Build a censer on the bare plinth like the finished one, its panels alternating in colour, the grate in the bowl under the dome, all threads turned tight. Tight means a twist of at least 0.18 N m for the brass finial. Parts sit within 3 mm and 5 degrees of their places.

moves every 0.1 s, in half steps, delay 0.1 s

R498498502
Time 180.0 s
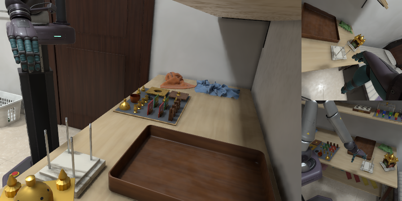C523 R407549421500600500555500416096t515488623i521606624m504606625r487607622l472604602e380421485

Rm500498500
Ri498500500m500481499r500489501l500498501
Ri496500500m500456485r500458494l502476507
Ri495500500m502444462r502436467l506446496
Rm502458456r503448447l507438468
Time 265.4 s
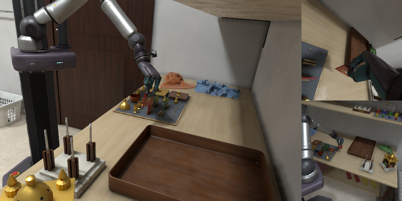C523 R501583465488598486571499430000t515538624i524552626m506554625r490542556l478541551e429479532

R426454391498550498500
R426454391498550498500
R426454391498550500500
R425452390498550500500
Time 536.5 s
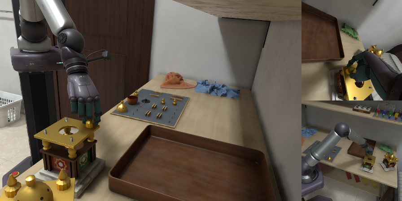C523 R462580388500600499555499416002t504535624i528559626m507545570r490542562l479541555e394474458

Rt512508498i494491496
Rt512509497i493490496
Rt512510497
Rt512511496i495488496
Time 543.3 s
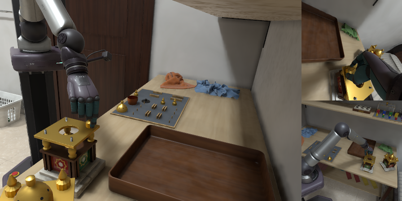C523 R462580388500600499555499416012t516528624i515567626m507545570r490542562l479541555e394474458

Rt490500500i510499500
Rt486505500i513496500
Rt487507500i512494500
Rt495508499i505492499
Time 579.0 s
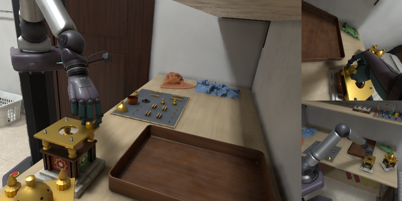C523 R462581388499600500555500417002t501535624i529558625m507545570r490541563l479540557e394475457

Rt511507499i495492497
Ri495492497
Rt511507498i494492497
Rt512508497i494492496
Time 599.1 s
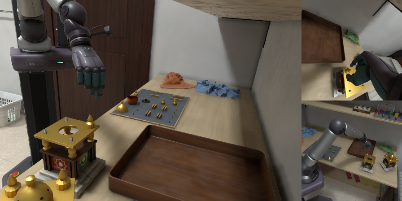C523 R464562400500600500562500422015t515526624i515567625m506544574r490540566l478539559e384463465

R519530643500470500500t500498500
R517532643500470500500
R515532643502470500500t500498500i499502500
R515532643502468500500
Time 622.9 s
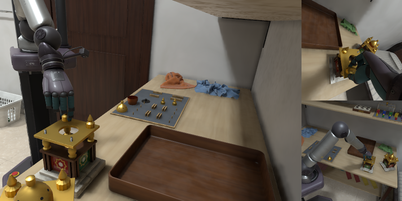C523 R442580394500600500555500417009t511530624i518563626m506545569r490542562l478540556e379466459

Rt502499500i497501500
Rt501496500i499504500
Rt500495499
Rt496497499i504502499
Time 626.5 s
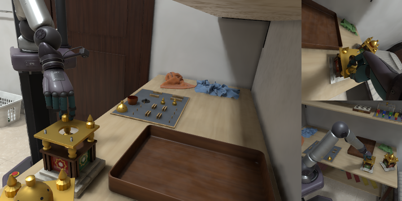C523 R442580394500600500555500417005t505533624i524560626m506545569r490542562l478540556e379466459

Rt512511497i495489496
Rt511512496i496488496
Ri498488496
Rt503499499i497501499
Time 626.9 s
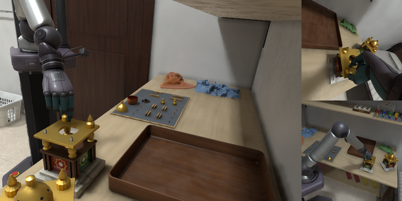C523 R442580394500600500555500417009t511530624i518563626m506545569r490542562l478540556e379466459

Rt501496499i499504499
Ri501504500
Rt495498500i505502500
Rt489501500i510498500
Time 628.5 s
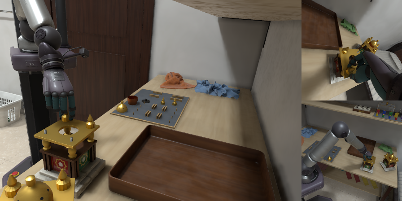C523 R442580394500600500555500417006t505532624i523561626m506545569r490542562l478540556e379466459

Ri495489496
Rt510513496
Rt504500499i497500499
Rt502497499i499503499
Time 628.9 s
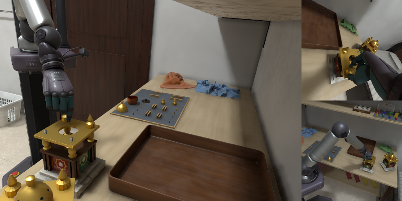C523 R442580394500600500555500417010t512530624i517564626m506545569r490542562l478540556e379466459

Rt501496499i500504499
Rt497497500i502502500
Rt492500500i508500500
Rt487504500i512496500
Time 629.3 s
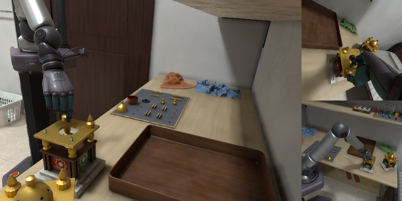C523 R442581394500600500555500417015t514526623i516567625m506545569r490542562l478540556e379466459

Rt487507500i513493500
Rt493508500i507492500
Rt501510500i499490499
Rt508512499i494488497
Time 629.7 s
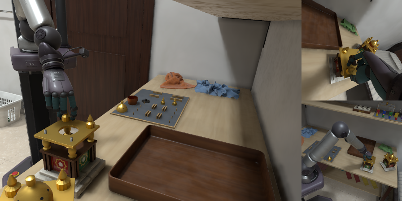C523 R442580394500600500555500417007t499531624i530561625m506545569r490542562l478540556e379466459

Rt510512498i493488496
Rt511507499i495491497
Ri495491497
Rt511507499i495491497
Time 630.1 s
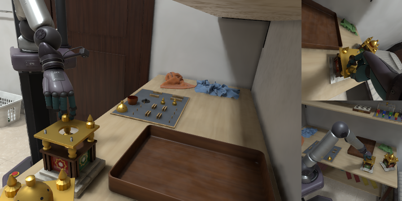C523 R442580394500600500555500417001t502535624i527558625m506545569r490542562l478540556e379466459

Rt512508498i494491496
Rt512509497i493491496
Rt513510497
Rt512511496i495489496
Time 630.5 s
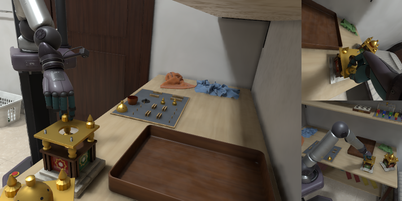C523 R442580394500600500555500417006t505532624i523561626m506545569r490542562l478540556e379466459

Rt511512496i497488496
Ri498487496
Rt503499499i498501499
Rt502496499i499504499
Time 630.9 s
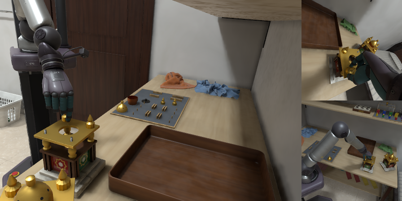C523 R442581394500600500555500417010t513529624i516564626m506545569r490542562l478540556e379466459

Rt500496500i501504500
Rt495498500i506501500
Rt489502500i511497500
Rt486507500i513493500
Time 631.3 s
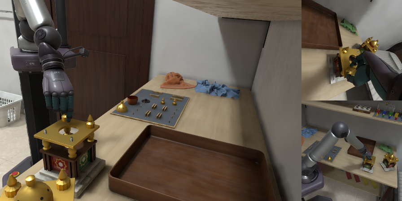C523 R442580394500600500555500417016t511526624i519567626m506545569r490542562l478540556e379466459

Rt489508500i509492500
Rt497509500i502492499
Rt506511499i496489497
Rt510512498i493488496
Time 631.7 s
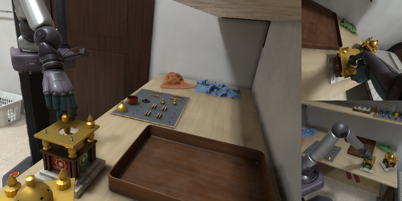C523 R442580394500600500555500417004t499533624i530560625m506545569r490542562l478540556e379466459

Rt511508499i494491497
Rt511507499
Rt511507499i495491497
Rt512508498i495491496
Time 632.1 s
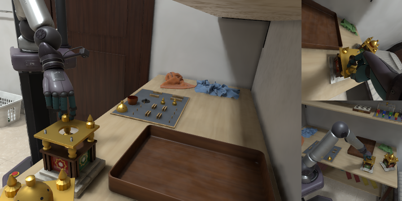C523 R442580394500600500555500417003t502534624i526559626m506545569r490542562l478540556e379466459

Rt512509497i494490496
Rt511510497i494490496
Rt511511496i495489496
Ri496488496
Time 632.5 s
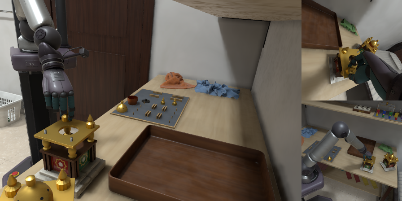C523 R442580394500600500555500417008t509531624i520563626m506545569r490542562l478540556e379466459

Rt508513496
Rt502499500i497500500
Rt500496500i499503500
Rt500495499i500504499
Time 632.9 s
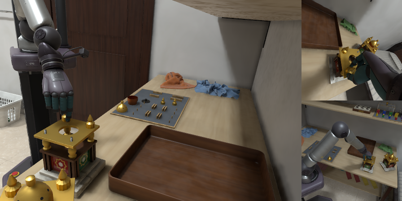C523 R442580394500600500555500417011t514529624i515565626m506545569r490542562l478540556e379466459

Rt496497499i504503499
Rt491501500i509500500
Rt486505500i513495500
Rt487508500i512493500
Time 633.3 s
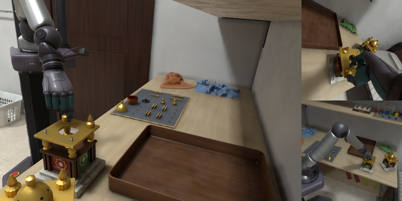C523 R442580394500600500555500417015t508526624i522567625m506545569r490542562l478540556e379466459

Rt494508500i505492500
Rt503510499i498490498
Rt509512499i493487497
Rt511508499i494490497
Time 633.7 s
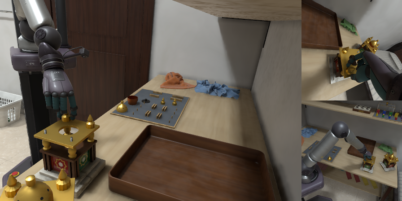C523 R442580394500600500555500417001t501536623i529558625m506545569r490542562l478540556e379466459

Ri495492497
Rt511507499i495492497
Rt511507498
Rt511508498i494491496
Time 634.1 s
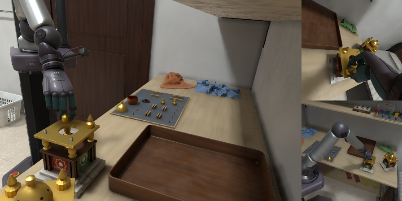C523 R442580394500600500555500417003t503534624i526559626m506545569r490542562l478540556e379466459

Rt511509497i494491496
Rt511510497i494490496
Rt511511496i496489496
Rt510512496i497488496
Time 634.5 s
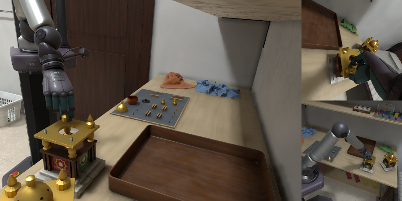C523 R442580394500600500555500417008t508531624i520562626m506545569r490542562l478540556e379466459

Rt504499499i497500499
Rt502497500i498502500
Rt501495500i500504500
Rt498497500i502503500
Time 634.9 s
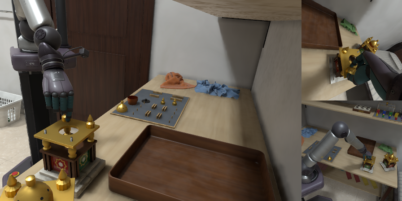C523 R442581394500600500555500417012t514528624i515565626m506545569r490542562l478540556e379466459

Rt493499500i507501500
Rt487504500i511497500
Rt486507500i513493500
Rt491508499i508492499
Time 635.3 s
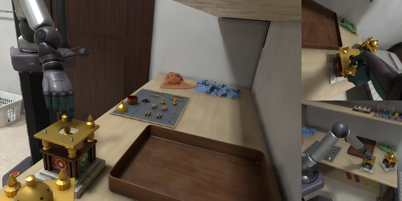C523 R442580394500600500555500417013t505527624i524566626m506545569r490542562l478540556e379466459

Rt500509499i502491498
Rt507511499i495489497
Rt510512499i493488497
Rt510507500i494491498
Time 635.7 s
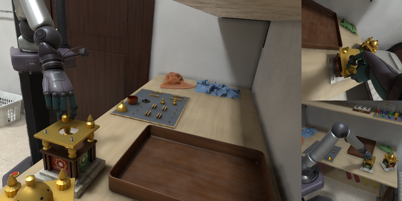C523 R442580394500600500555500417000t501536623i528557625m506545569r490542562l478540556e379466459

Rt510507499i495492497
Rt511507498i495492496
Rt512508498i495492496
Rt512508497i494491496
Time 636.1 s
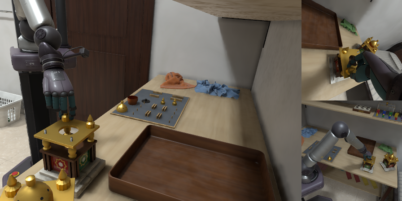C523 R442580394500600500555500417003t503535624i526559626m506545569r490542562l478540556e379466459

Rt512509497i494490496
Rt512510496i495489496
Rt511512496i496488496
Ri498488496
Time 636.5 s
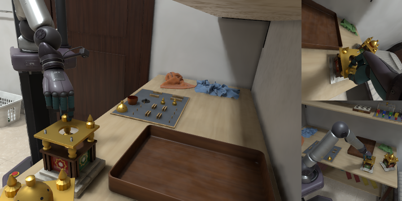C523 R442580394500600500555500417009t510530624i519563626m506545569r490542562l478540556e379466459

Rt504511497i499490497
Rt502503499i500497499
Rt501496500i500504500
Rt501496500
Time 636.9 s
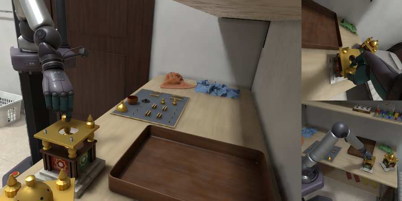C523 R442580394500600500555500417010t513529624i516564626m506545569r490542562l478540556e379466459

hold
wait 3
Rm500500501r500500501
Rt501500501i499501500m500500502r500498503l501499503
Rm500500502r500498504
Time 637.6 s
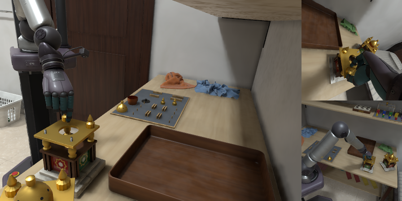C523 R442580394500600500555500417016t514526624i516568626m506545570r490542563l478540556e379466459

Rm500500502l501499503
R498502502
R498506502i500499500
Rm500499501
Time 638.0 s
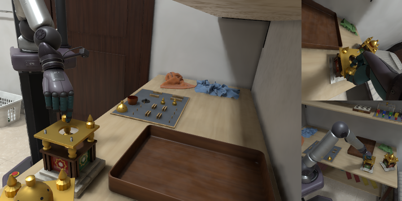C523 R442581394500600500555500417016t515526625i515569626m506545572r490540566l479539560e380466459

hold
Rm500499501
Rm500500501
Rm500500502
Rt500504500i500496500
Rt500506500i500494500
Rt500506500i500493500
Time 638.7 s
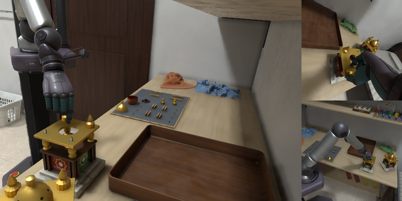C523 R442581395500600500555500417014t515526625i515567626m506544574r490540566l479539560e380466459

Rt500506499i500498499
Ri501494498m500500499r500500499
Rt501509497i502489497m500500497r500500497l500500498
Rt501512496i502485496
Rm500500497r500500497l501500497
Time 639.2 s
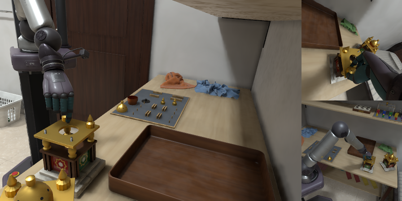C523 R442581395500600500555500417009t515530625i515565626m506544574r490540565l479539559e380466459

Rm500500497r500500497
Ri502487496m500500497r500500497l501501497
Rm500500497r500500497
hold
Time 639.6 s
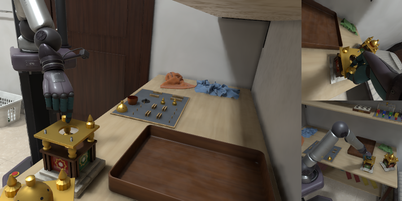C523 R442581394500600500555500417009t515530624i515564626m507544569r490540560l479540555e380466459

Rm500500497r500500497l500500498
hold
hold
Rm500500497r499501498l500501498
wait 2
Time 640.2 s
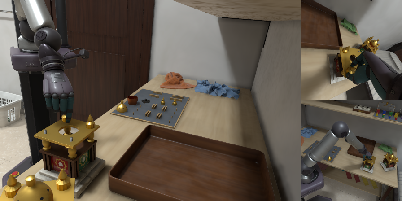C523 R442581394500600500555500417009t515530624i515564626m507544565r490540557l479541552e380466459

Rm500501498r500502499l500501499
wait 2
Rt501509498i502491498m500500501r500499501l500500501
Rt500498500i500502500m500499503r500499502l500499502
Rt499495500i500505500r500499503
Rt495496500i505504500m500500503l501499502
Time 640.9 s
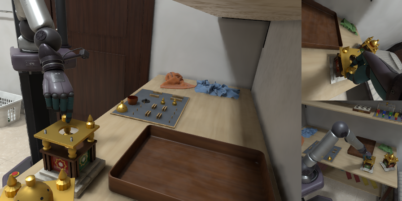C523 R442581394500600500555500417010t516530624i515565626m507545564r490541557l478541552e380466459

Rt489500500i510500500m500500502r500499502
Rt486505500i514495500m500500502r500499502l501500502
Rt487507500i511493500m500500502
Rt496509500i504492499
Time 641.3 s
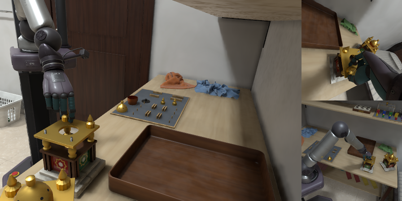C523 R442581395500600500555500417013t505528625i525567626m507545567r490540560l479540554e380466459

Rt505511499i497489498r500500501l500500501
Rt510513498i493487496m500500501
Rt511508499i494490497r500500501
Rt511508499i495491497m500500501
